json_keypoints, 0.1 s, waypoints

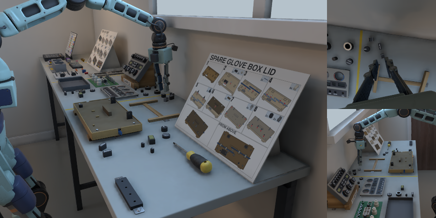R 716 7 74, 10 2 -100, 39 -92 2, 25. Base. Camera 143 -1171 422, 41 85 -33, 90 -44 -1
{"arm": {"points": [704.2, 3.6, 193.6, 707.0, 27.0, 73.9, 724.5, -14.0, 74.6]}, "base": [0.0, 0.0, 0.000]}

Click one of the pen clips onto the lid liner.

{"arm": {"points": [707.9, 4.9, 174.5, 712.3, 28.4, 54.8, 730.6, -12.3, 55.8]}, "base": [0.2, -0.2, 0.000]}
